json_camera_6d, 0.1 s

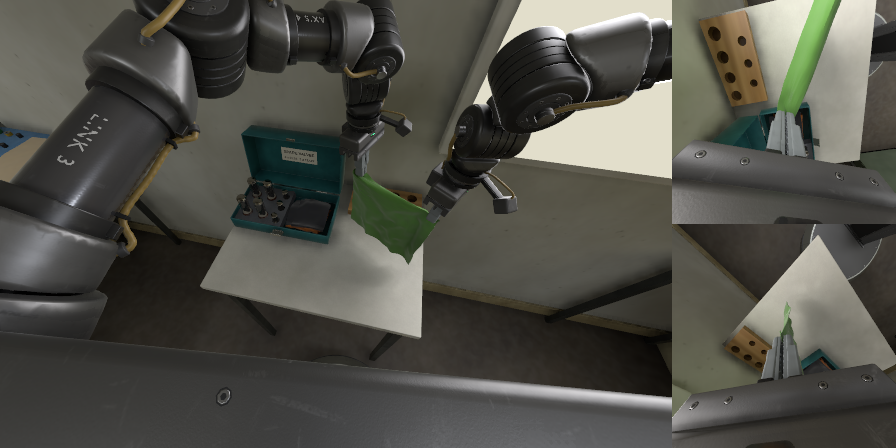R 210 -19 523, -4 53 85, -70 59 -40, 2. L 62 -134 605, 5 59 80, -59 67 -45, 1. Base. Head 5 55. Camera 693, 0 -57 -82
{"right": {"position": [0.210, -0.019, 0.523], "rotation": [0.713, 0.607, -0.352, -0.701, 0.590, -0.401], "gripper": 0.002}, "left": {"position": [0.062, -0.134, 0.605], "rotation": [0.806, 0.452, -0.383, -0.590, 0.668, -0.454], "gripper": 0.001}, "base": [0.000, 0.000, 0.000], "head": [0.086, 0.959]}

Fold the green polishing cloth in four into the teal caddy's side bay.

{"right": {"position": [0.229, -0.016, 0.535], "rotation": [0.713, 0.607, -0.351, -0.701, 0.597, -0.391], "gripper": 0.003}, "left": {"position": [0.082, -0.131, 0.616], "rotation": [0.805, 0.451, -0.385, -0.590, 0.674, -0.445], "gripper": 0.003}, "base": [0.000, 0.000, 0.000], "head": [0.087, 0.959]}
